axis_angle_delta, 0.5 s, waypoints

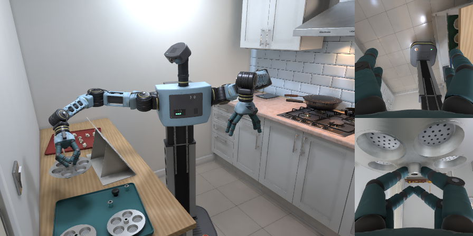R 438 -586 260, 69 25 -68, -34 94 0, 15, tips 19 -15 131, 19 17 131, -19 6 128, -19 -6 128. L 514 162 356, 0 0 -100, 0 -100 0, 112, tips 19 66 131, 19 -66 131, -19 -66 131, -19 66 131. Base. Camera 1416 -303 760, -93 18 -33, 20 98 -3

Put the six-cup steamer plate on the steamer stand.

right position: -0.1 0.0 0.0; rotation: 0.20 -0.28 0.94 0.1; gripper: 0.0; thumb: 0.0 1.0 -0.4; index: 0.0 -1.6 -0.6; middle: 0.0 -0.7 -0.3; ring: 0.0 0.7 -0.3
left position: -0.1 0.0 0.0; rotation: -0.43 -0.87 0.24 0.1
base: -6.0 -1.8 0.0
